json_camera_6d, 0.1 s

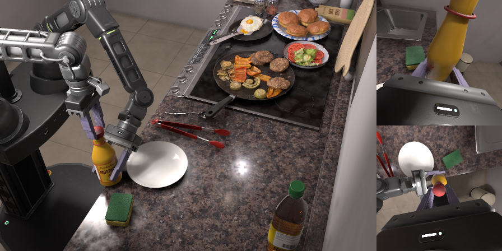R -258 11 1181, 9 73 67, -35 66 -67, 36. L -254 146 1288, -40 89 -21, -86 -29 42, 59. Camera 1065, -1 -71 -70
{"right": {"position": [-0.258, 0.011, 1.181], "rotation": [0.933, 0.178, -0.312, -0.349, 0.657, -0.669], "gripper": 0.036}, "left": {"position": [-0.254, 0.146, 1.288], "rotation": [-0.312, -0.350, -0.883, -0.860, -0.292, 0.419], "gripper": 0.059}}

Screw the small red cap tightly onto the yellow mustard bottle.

{"right": {"position": [-0.261, 0.009, 1.182], "rotation": [0.939, 0.170, -0.298, -0.333, 0.661, -0.673], "gripper": 0.026}, "left": {"position": [-0.254, 0.146, 1.288], "rotation": [-0.312, -0.350, -0.883, -0.860, -0.292, 0.419], "gripper": 0.054}}
